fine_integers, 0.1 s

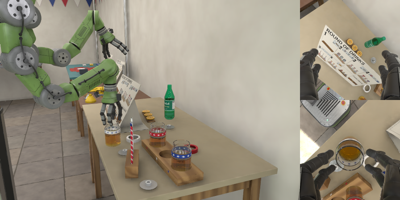R 429 -20 131, 0 0 -100, 63 77 0, 65, tips 19 -40 146, 18 41 147, -18 41 146, -18 -41 147. L 551 382 415, 51 13 -85, 63 -73 26, 126, tips 18 74 147, 18 -74 147, -18 -74 147, -18 74 147. Base. Camera 217 -1219 543, 31 92 -25, 94 -33 -1
42948,-2040,13053,-10552,-29570,47,6545,1861,-4036,14620,1842,4109,14658,-1842,4092,14640,-1842,-4110,14653,55089,38249,41481,27320,11149,8383,12610,1842,7398,14659,1842,-7405,14655,-1842,-7406,14655,-1842,7404,14655,0,0,0

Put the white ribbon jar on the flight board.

42873,-2087,11690,-10562,-29586,11,5633,1861,-3536,14620,1842,3609,14658,-1842,3592,14640,-1842,-3610,14653,55102,38232,41482,27330,11145,8399,12610,1842,7401,14657,1842,-7408,14653,-1842,-7408,14653,-1842,7409,14653,16,17,2
